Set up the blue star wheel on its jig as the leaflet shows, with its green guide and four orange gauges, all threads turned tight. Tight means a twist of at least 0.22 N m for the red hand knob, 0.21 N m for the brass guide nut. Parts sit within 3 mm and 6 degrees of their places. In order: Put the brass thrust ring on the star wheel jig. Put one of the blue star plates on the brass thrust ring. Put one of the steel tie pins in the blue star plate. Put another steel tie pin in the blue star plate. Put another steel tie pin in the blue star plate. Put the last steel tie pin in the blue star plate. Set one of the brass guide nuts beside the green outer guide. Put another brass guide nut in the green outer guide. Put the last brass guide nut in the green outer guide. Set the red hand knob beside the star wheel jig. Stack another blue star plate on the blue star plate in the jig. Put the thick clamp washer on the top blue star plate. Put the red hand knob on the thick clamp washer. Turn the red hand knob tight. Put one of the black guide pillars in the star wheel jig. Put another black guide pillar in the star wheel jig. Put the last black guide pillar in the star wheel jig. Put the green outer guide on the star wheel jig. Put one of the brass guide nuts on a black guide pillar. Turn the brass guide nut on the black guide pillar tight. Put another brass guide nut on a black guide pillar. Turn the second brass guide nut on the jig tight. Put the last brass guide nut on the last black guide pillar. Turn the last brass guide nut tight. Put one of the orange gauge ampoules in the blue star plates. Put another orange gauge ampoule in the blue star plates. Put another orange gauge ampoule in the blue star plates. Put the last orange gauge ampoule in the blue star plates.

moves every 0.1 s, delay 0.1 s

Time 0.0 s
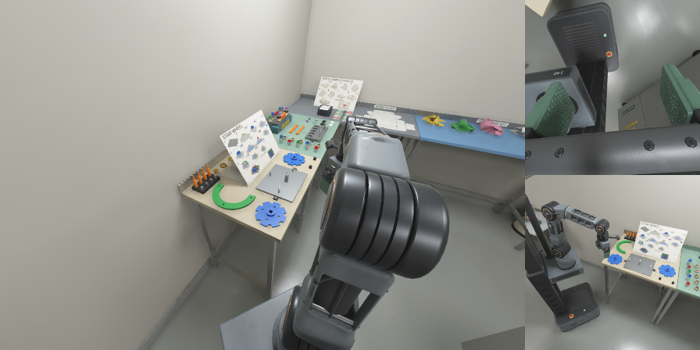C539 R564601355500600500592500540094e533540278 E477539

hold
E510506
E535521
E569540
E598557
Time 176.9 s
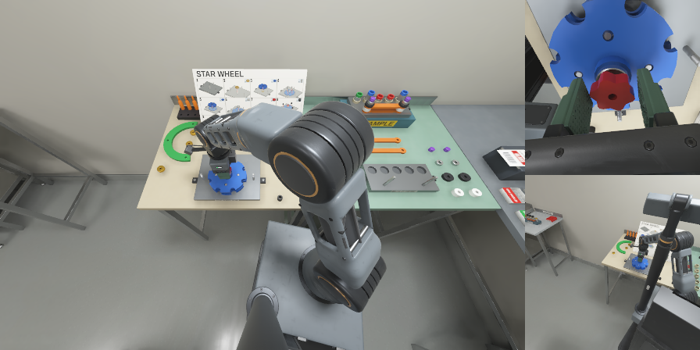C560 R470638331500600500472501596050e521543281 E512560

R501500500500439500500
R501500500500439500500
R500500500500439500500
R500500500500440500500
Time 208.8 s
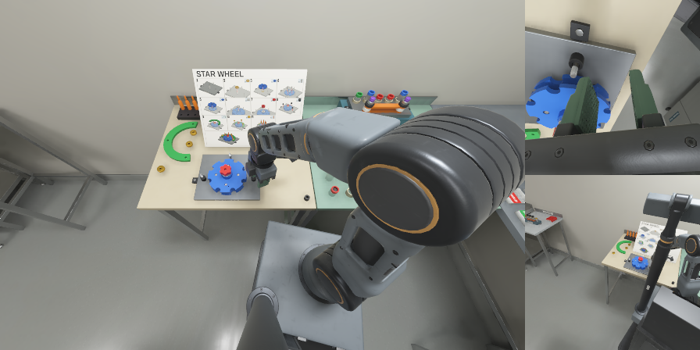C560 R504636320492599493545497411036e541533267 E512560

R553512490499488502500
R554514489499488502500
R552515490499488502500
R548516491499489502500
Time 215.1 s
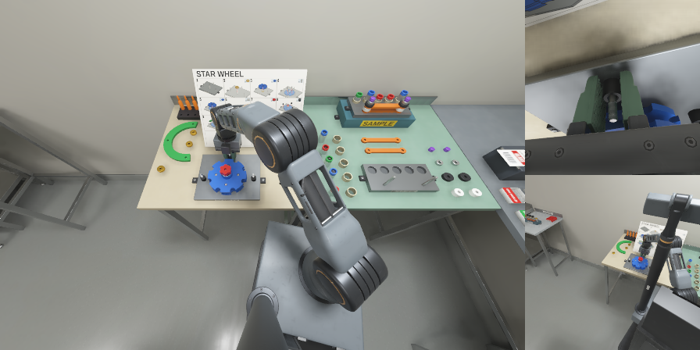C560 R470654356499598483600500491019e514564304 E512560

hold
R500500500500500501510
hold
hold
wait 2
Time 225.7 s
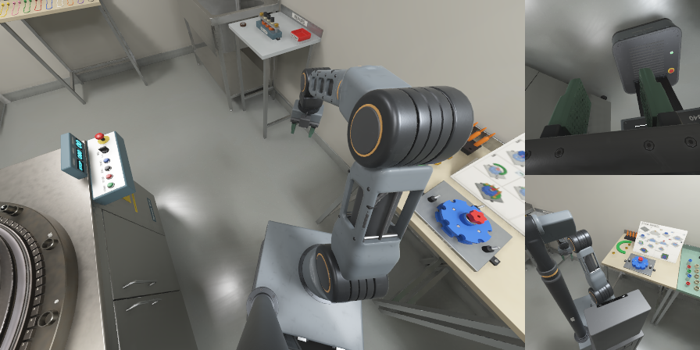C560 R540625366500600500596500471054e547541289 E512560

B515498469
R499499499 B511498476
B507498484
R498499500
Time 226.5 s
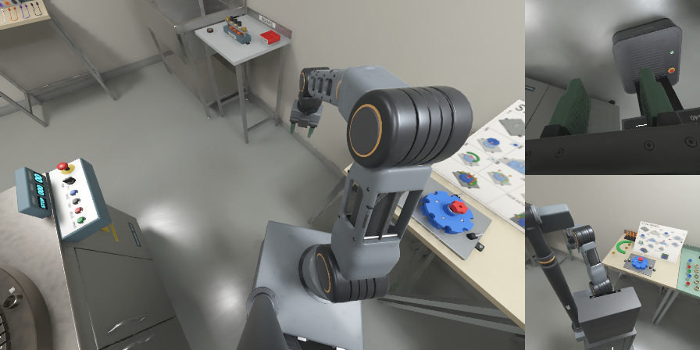C560 R539624366500600500596500471054e547541289 E512560

B501500497
B505500489
B512500475
B518499462
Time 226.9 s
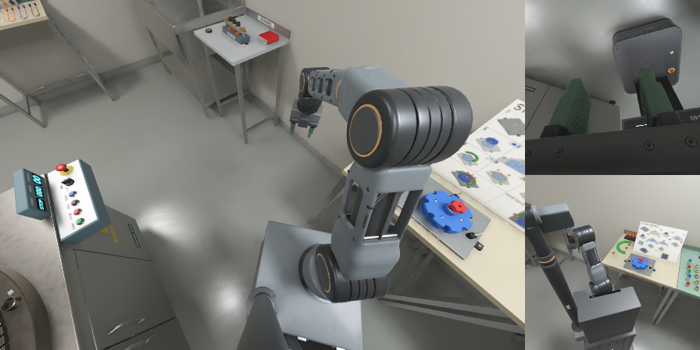C560 R539624366500600500596500471054e548541290 E512560

R502500501 B523499453
B528499445
B531499438
R501501501 B534498431
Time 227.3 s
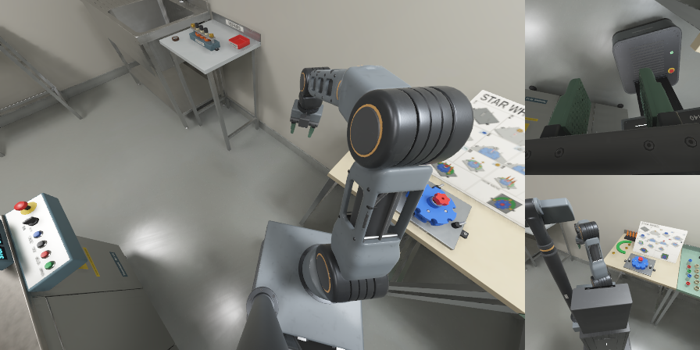C560 R539624366500600500596500471054e549541291 E512560

B535498427
B535498426
B533498428
B531498432
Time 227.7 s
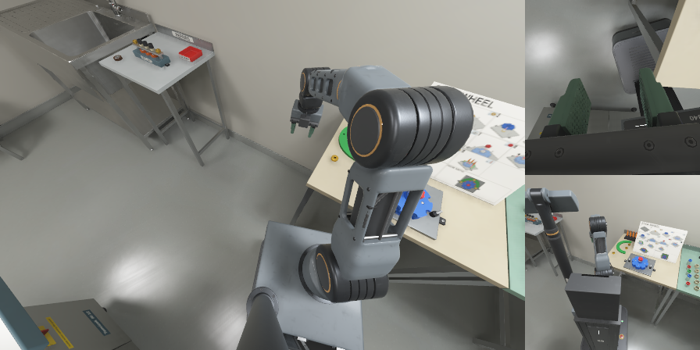C560 R539625366500600500596500471054e547541288 E512560

B527499441
B522499453
R499499499 B517499464
B510500477
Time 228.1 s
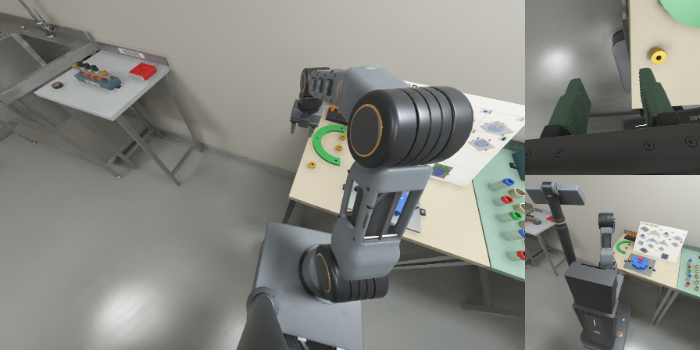C560 R539625366500600500596500471054e547541289 E512560

R499500499 B504500490
R498499498
hold
hold
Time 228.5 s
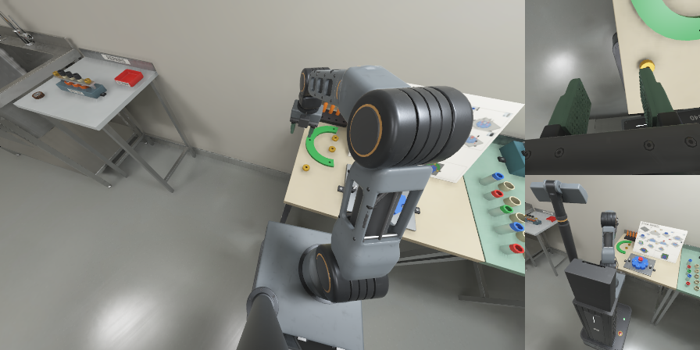C560 R539624366500600500596500471054e547541289 E512560

R504502504 B500500500
R509506508
R516517515
R521527520500499500500
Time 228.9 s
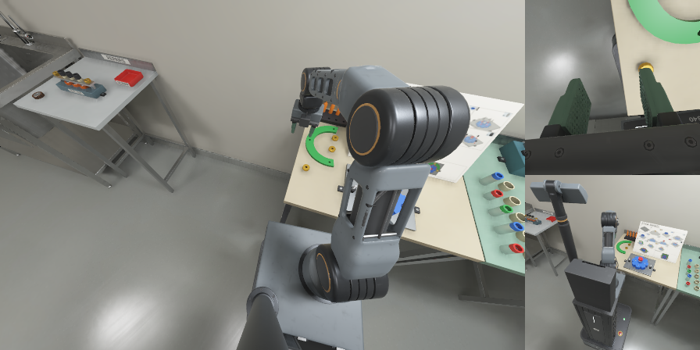C560 R542626368500600500596500471054e548543292 E512560

R525536524
R527539525
R525539523
R522537520
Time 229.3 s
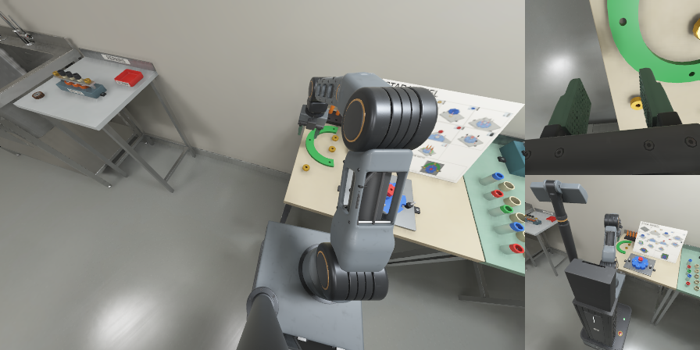C560 R552641378500600499596500472054e552553305 E512560

R514527513500499500500
R508518508
R503508503
hold
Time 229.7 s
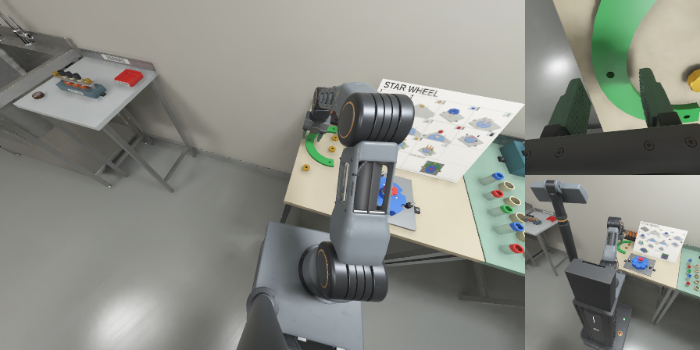C560 R557652383499600499596500472054e554559311 E512560

R500500500
hold
hold
R500504500
R499509500
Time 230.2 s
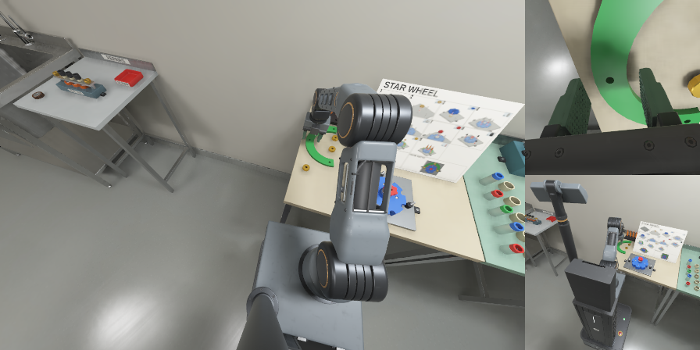C560 R557652383499600499596500472054e554559311 E512560

R499511500
R500510500
R500506499
hold
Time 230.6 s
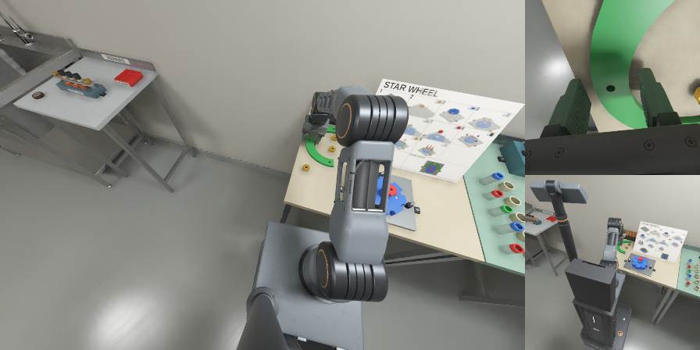C560 R557657383499600499596500472054e554561313 E512560

R500500500
R500500501500500500460
R500500501500500500460
R500500500500500500460
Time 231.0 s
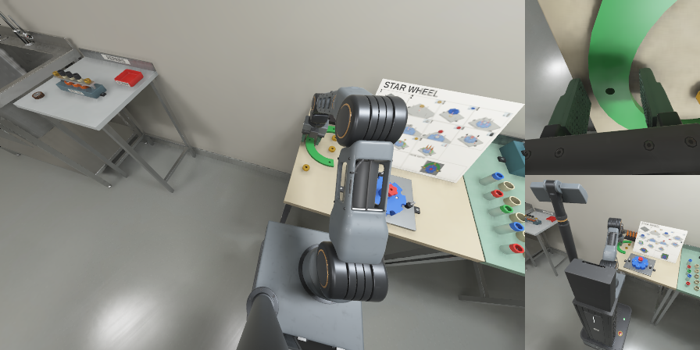C560 R557657383499600499596500472054e554561313 E512560

R500500499500500500460
R500500500500500500460
R500500500500500500490
R500500500500500500490
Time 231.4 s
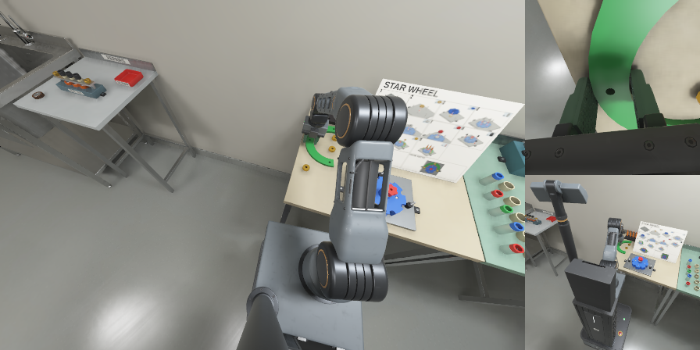C560 R557657383499600499596500472038e554561313 E512560

R500500500500500500490
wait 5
R500493499
R499484496
R495472488500499499500
R490463478
R487459469500500500500
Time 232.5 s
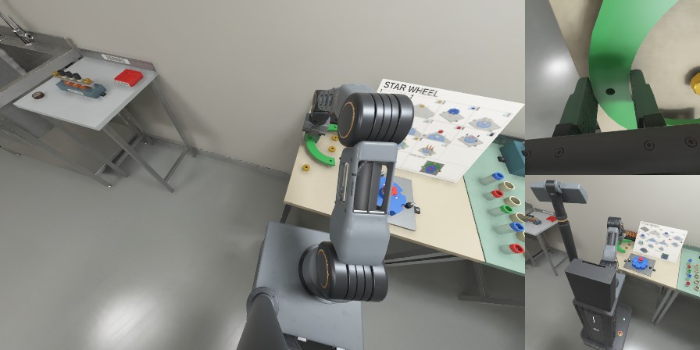C560 R556649380500600499596500473038e553553306 E512560

R489460461500503500500
R496462456500509500500
R505466456499516500500
R523474461499526500500
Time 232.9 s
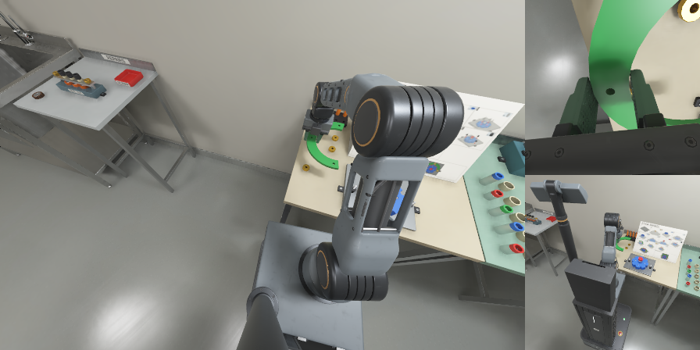C560 R552634366500600500595500468038e551543292 E512560

R540484469499534500500
R552494478499538500500
R556501485499538500500
R558506488500538500500
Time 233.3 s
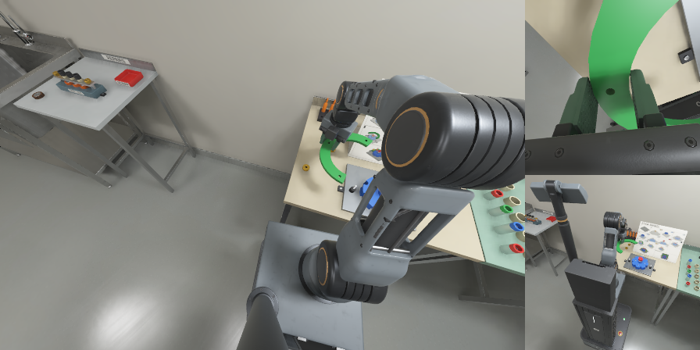C560 R570627352499600500566500425038e557536279 E512560

R558509489500536499500
R557511488500534499500
R557513487500533500500
R557514483500532500500
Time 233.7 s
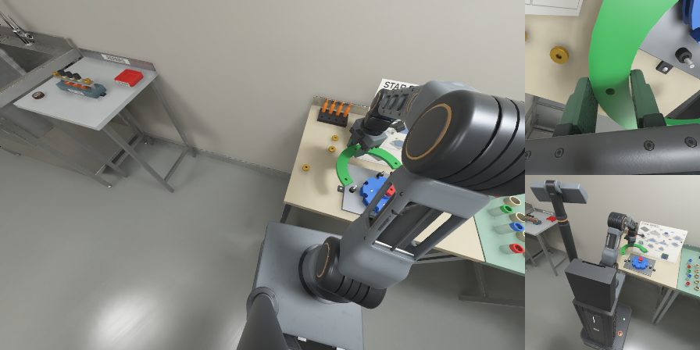C560 R593631347499600500520501402038e565538280 E512560

R554515481499530500500
R547517479499526499500
R540518479500522499500
R527516483500514500500
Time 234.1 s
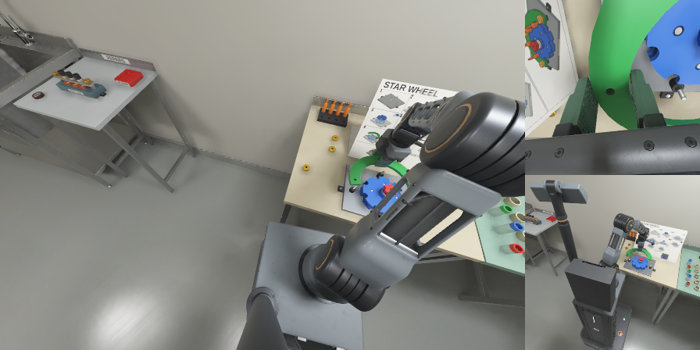C560 R612636340499600500484500401038e572541281 E512560

R515513489499508500500
R506507496
hold
R500500499
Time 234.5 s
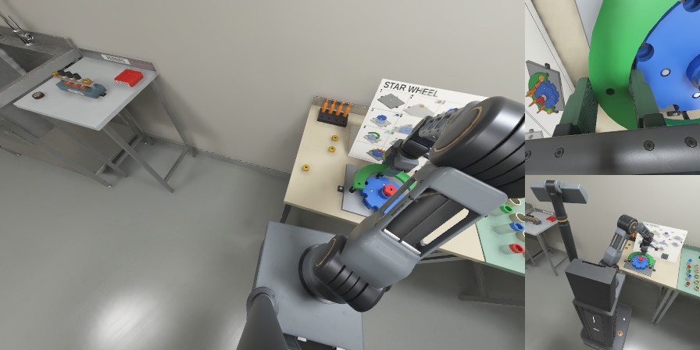C560 R620642335499600500470500405038e576542282 E512560

hold
R500500500
R499501500500501500500
R497502499
hold
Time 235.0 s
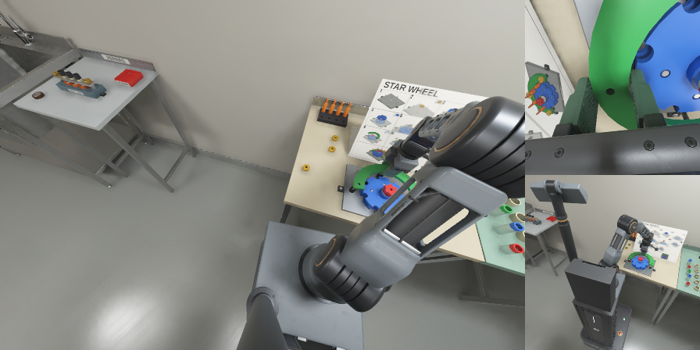C560 R619642335499600500470500405038e576542282 E512560

hold
hold
R499502500
R499505500
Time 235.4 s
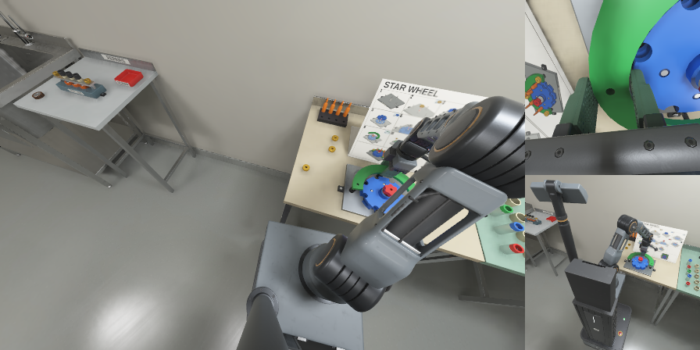C560 R619643335500600500469500405038e576542282 E512560

R499506500
R500505500
R500503500
hold
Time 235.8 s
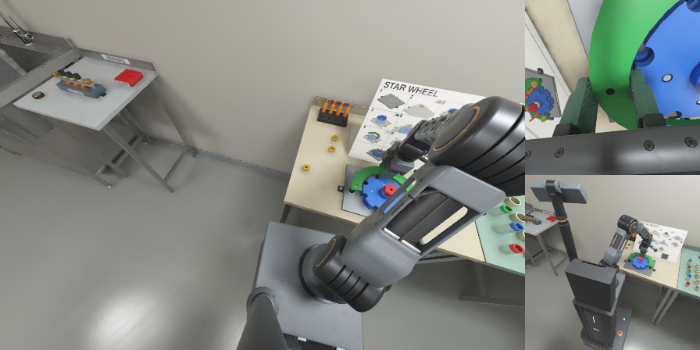C560 R619645335500600500469500405038e577543283 E512560

hold
R500500500500500500510
hold
hold
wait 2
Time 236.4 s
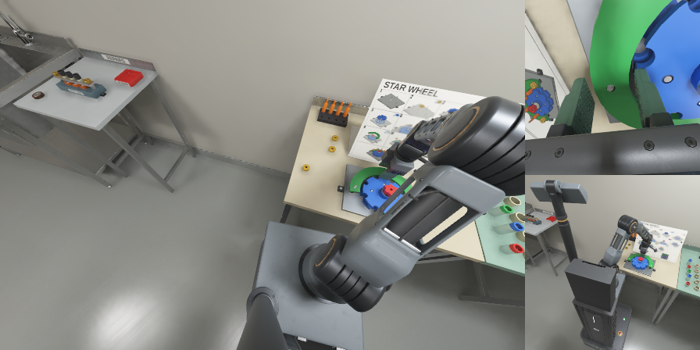C560 R619645335499600500469500405048e577543283 E512560

hold
R498494501500499500500
R494489502500497500500
R482487508500490500497
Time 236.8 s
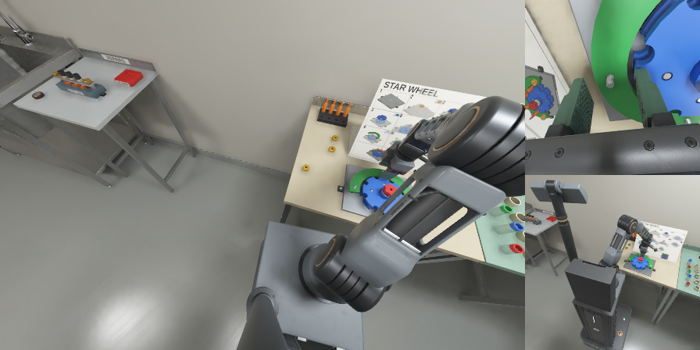C560 R618643335500600500471500404048e576542282 E512560

R470488515499483500500
R461491523500478500500
R457495529500475500500
R457501534500474500500
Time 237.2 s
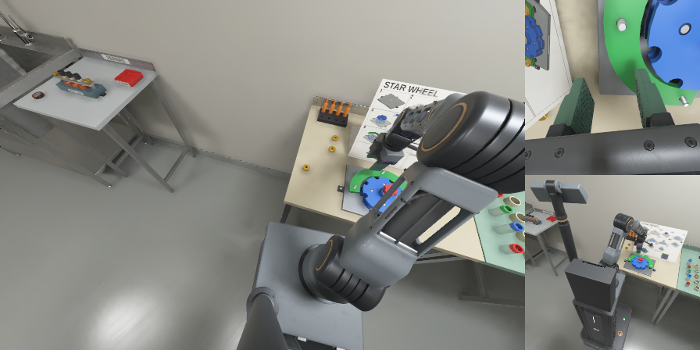C560 R603639344500600500501500400045e569541284 E512560

R459505537500474501500
R461510539500475501500
R465513540500476500500
R470517537500480500500
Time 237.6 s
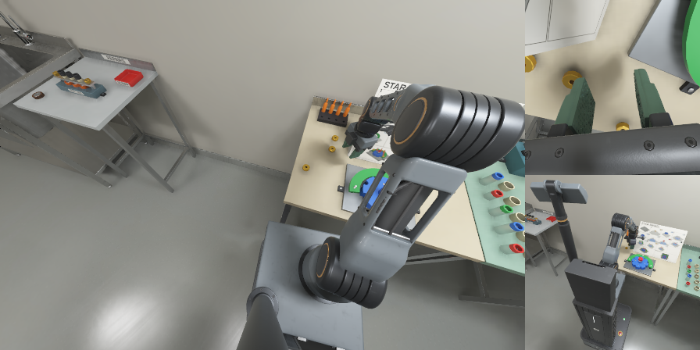C560 R588642358500600499533499406045e566544291 E512560

R477519532501484501500
R486518521501490501500
R493515511500495500500
R498508504500498500500
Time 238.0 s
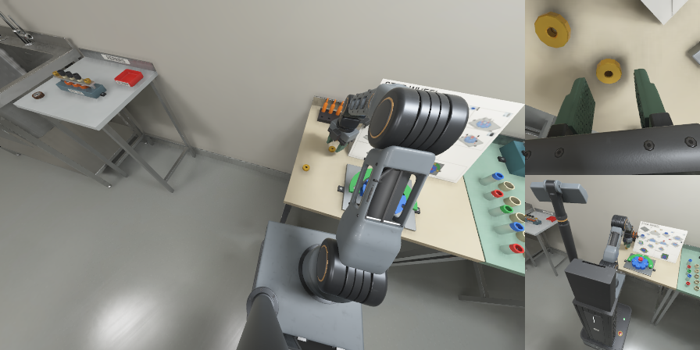C560 R579649369500600499551500414045e563551301 E512560

hold
hold
hold
R501505500
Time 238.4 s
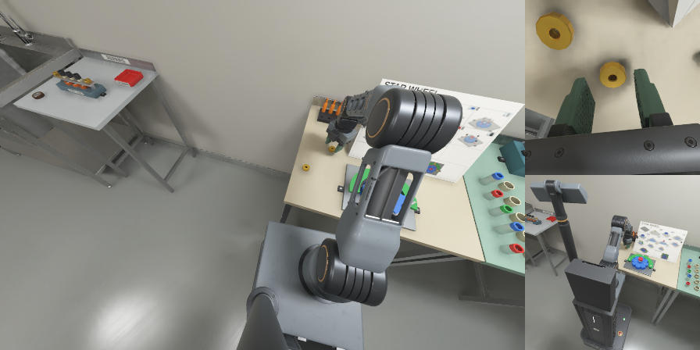C560 R579651370500600499552500415045e563552303 E512560

R502510500
R502513500
R501512499
R500508499
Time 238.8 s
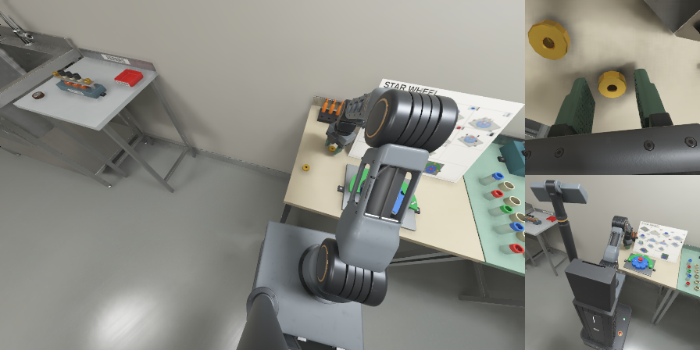C560 R580655370500600499552500415045e564554305 E512560

hold
hold
R500500500500500500460
R500500500500500500460
R500500500500500500460
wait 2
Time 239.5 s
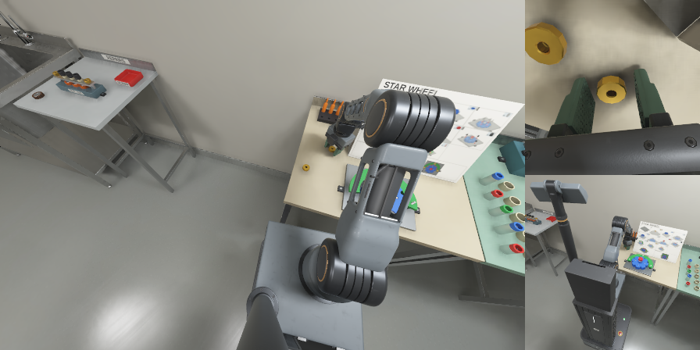C560 R580656370500600499552500415041e564554305 E512560

R500500500500500500463
hold
hold
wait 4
R500495498500499500500
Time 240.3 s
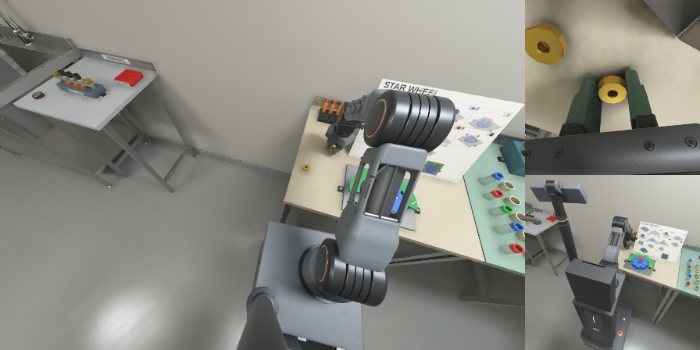C560 R580656370500600499552500415029e564554305 E512560

R501490494500496500500
R503485483500487500500
R505483471500478500500
R507482460500470500500
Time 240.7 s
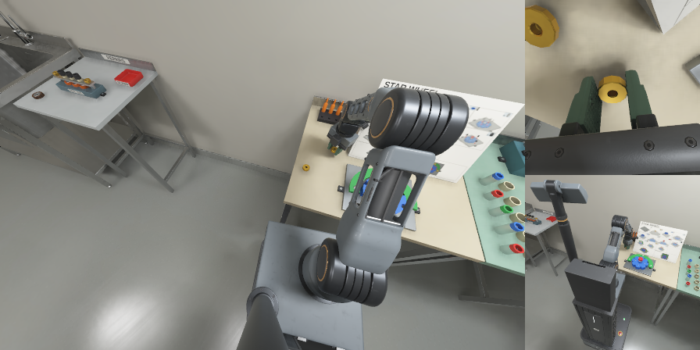C560 R581651363500600500567500425029e564549299 E512560

R508482453500465500500
R508483450500463500500
R508485449499462500500
R508487449499461499500
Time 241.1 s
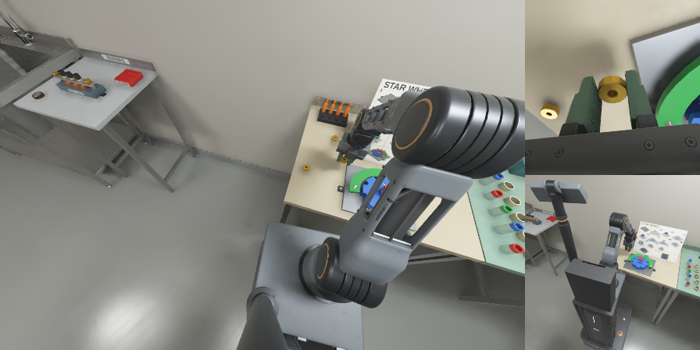C560 R584644345500600500593501463029e563541287 E512560

R508489451499463499500
R508492454499466500500
R507496462499471500500
R504500474499480500500
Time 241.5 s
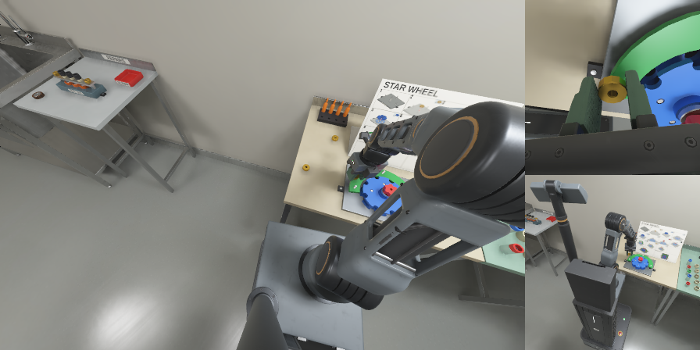C560 R587640324500600500598500519029e559533268 E512560

R502503485499489500500
R501503493500495500500
R501501498500498500500
hold
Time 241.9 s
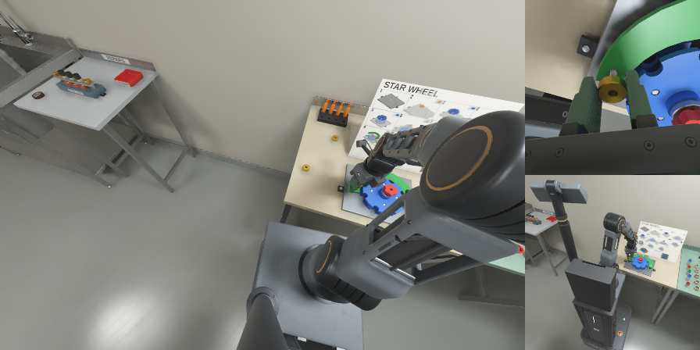C560 R588641319500600499596500529029e558533266 E512560

hold
R501503500
R501507501
R501509501
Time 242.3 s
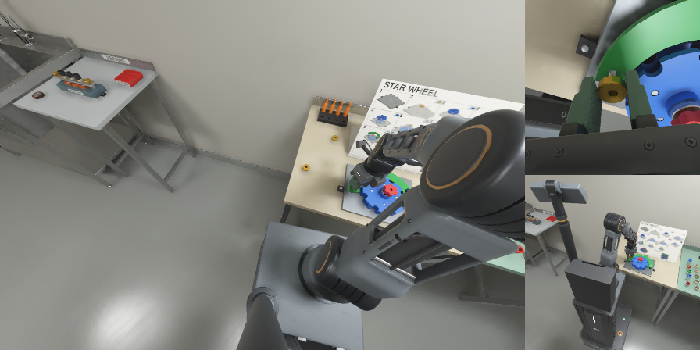C560 R588642320500600499596500529029e559533266 E512560

R501508500
R500505500
R500502500
hold
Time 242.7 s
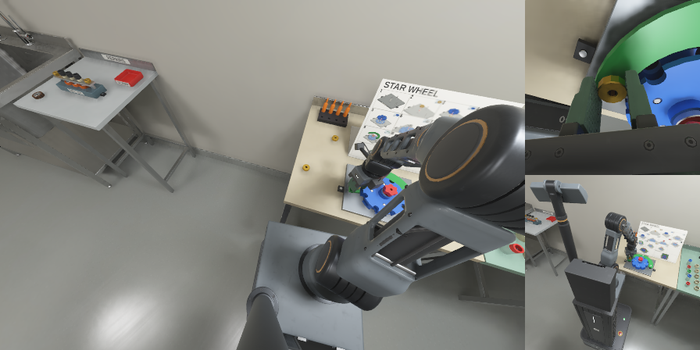C560 R588645320500600499596500529029e560534269 E512560

hold
R501500501500523500500
R501500500500546500500
R501500500500555500500
R501500500500557500500
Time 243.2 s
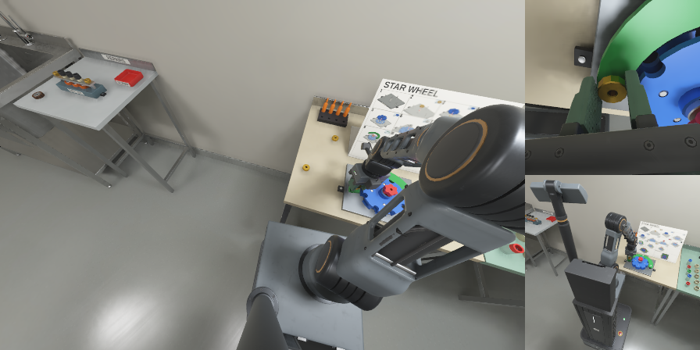C560 R588645320500600499600500498029e560534269 E512560

R501500500500558499500
R501500499500558499500
R501500499500556500500
R500500499500557500500
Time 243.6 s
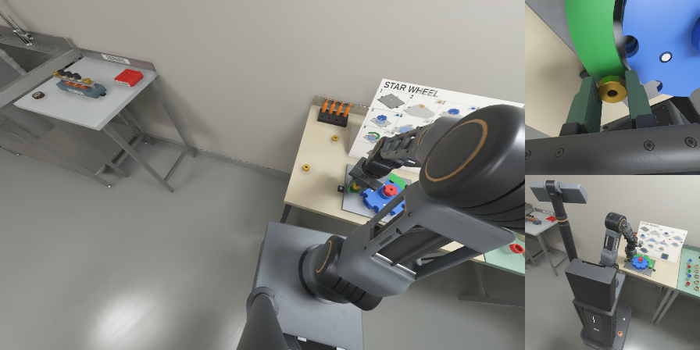C560 R588645319500600499557500418029e560534268 E512560

R500500499500557500500
R500500499500557500500
R500500499500556500500
R500500499500556500500
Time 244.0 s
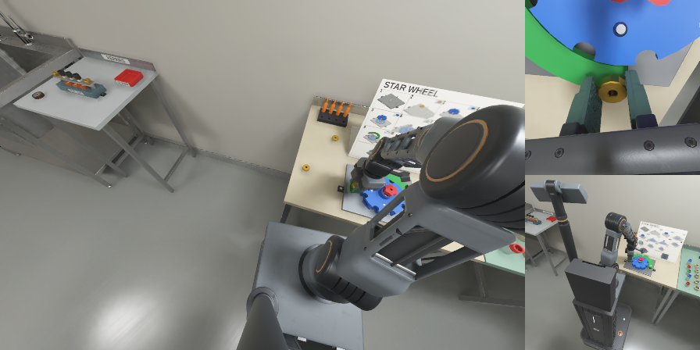C560 R588645319499600500479500402029e560534268 E512560

R499500499500557500500
R499500499500557500500
R499500500500557500500
R499500500500556500500
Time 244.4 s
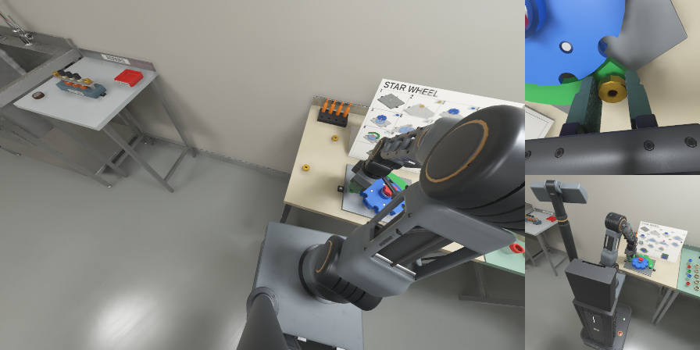C560 R588645319499600500419500441029e560534268 E512560

R499500500500556500500
R499500500500553500510
R499500500500534500509
R499500500500513500500
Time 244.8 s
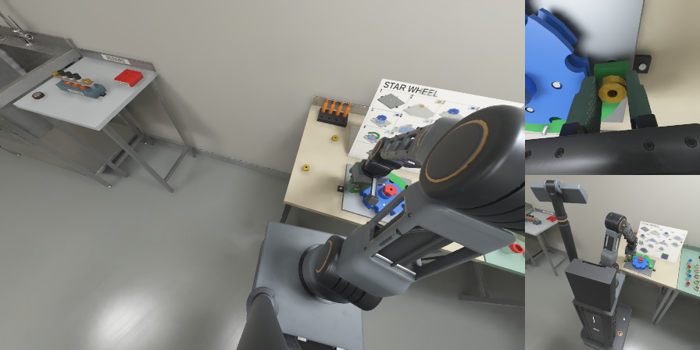C560 R588645319500600500403500524029e560534268 E512560

hold
hold
hold
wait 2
R500500500500476500500
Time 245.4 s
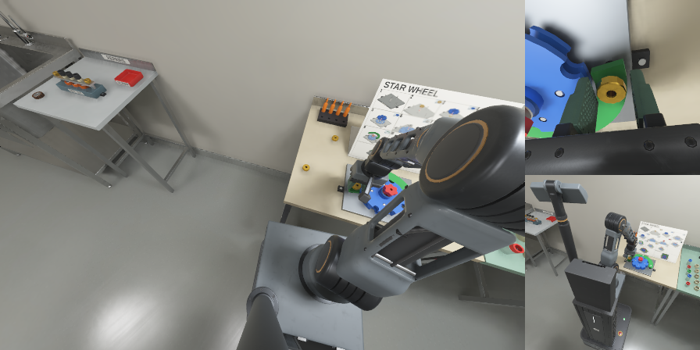C560 R588645319500600500404500528038e560534268 E512560

R500500500500451500500
R500500500500440500500
R500500500500439500500
R501500500500439500500
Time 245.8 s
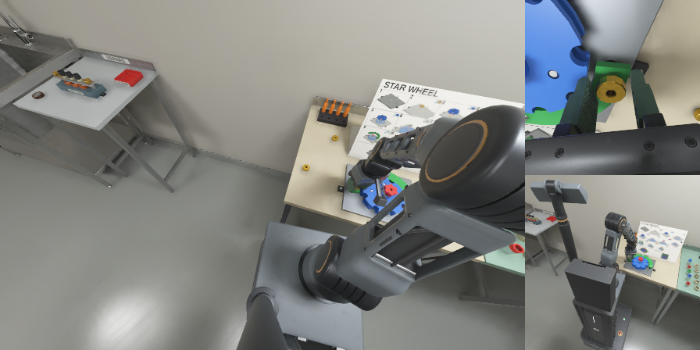C560 R588645319500600500408500462038e560534268 E512560

R501500500500440500500
R500500500500440500500
R500499500500440500500
R500499500500440500500
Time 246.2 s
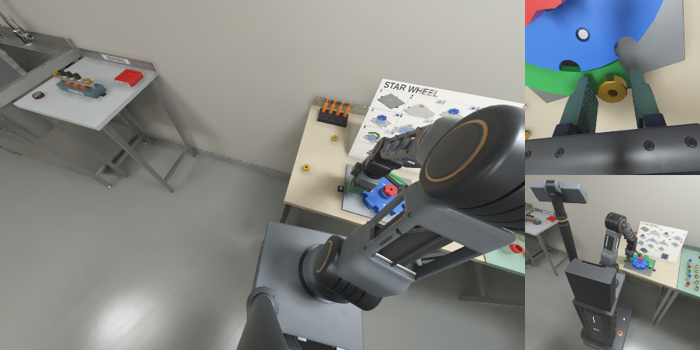C560 R588645319499600500470500405038e560534268 E512560

R501500500500439500500
R500500500500439500500
R500500500500439500500
R500500500500440500500
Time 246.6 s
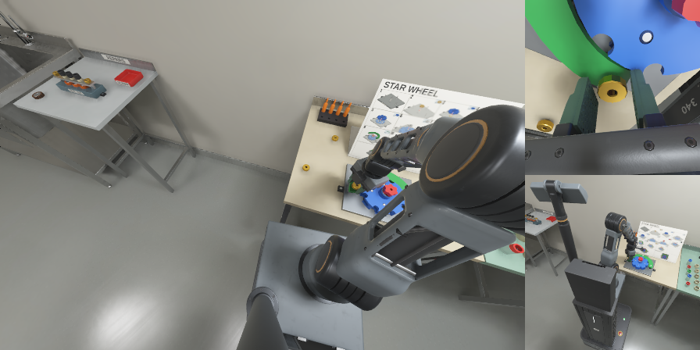C560 R588645319499600500555500417038e560534268 E512560

R500500500500439500500
R500500500500440500500
R500500500500440500500
R500500500500440500500
